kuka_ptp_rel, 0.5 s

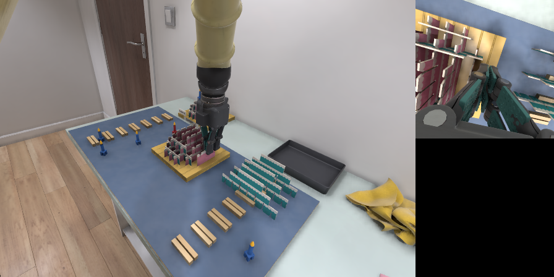R joints 144 2 6 105 -13 -37 46, 743 -191 876, 5 -3 -100, -53 -85 0, 1. Torso joints 505. Camera 232 -288 1229, 83 18 -53, 25 -97 6

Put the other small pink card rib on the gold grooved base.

PTP_REL {A1 -2.23, A2 2.11, A3 0.75, A4 -1.88, A5 0.64, A6 -2.45, A7 -1.59}
GRIP(0.0)
